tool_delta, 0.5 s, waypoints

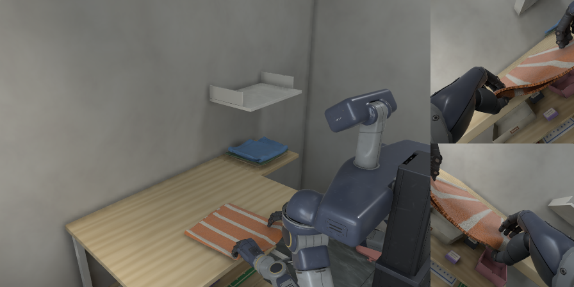R 223 929 1242, -57 74 35, -64 -67 38, 45, tips 15 15 125, 21 75 126, 4 74 125, -12 75 122, -27 73 109. L 79 914 1080, -34 74 58, 38 67 -64, 2, tips 16 -40 123, 22 -57 125, 4 -56 126, -13 -51 122, -27 -53 109. Base. Camera 1735, -1 39 92, 100 3 0

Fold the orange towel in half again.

R500500489500500500481t499510500i500489500m500490500r500489500l500490500 L500501500500500500498t501485494i499511496m500506498r500500500l500500500 B500500500
